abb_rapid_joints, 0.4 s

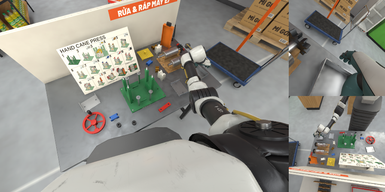R joints 34 21 46 -18 -66 70, 529 -529 52, 0 0 -100, 26 -97 -1, 96, tips 15 -24 116, 21 118 117, 4 118 118, -13 119 115, -29 116 94. Torso joints 431. Base. Camera 57 -22 716, 47 -12 -88, -25 -97 0
MoveAbsJ [34.2,20.6,46.2,-17.7,-66.5,70.3], vmax, fine, tool0;
g_MoveTo 96.0;
Set_thumb [15.2,-24.2,116.3];
Set_index [21.0,118.0,116.9];
Set_middle [3.9,118.1,118.3];
Set_ring [-12.6,119.1,114.6];
Set_little [-28.6,115.6,93.7];
Set_torso [430.9];
Set_base [0.0,0.0,0.0];

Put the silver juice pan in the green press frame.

MoveAbsJ [35.5,19.7,38.7,-20.0,-60.6,73.2], vmax, fine, tool0;
Set_thumb [15.1,-24.4,116.8];
Set_index [20.9,117.3,116.6];
Set_middle [3.9,117.7,118.0];
Set_little [-27.9,116.3,92.9];
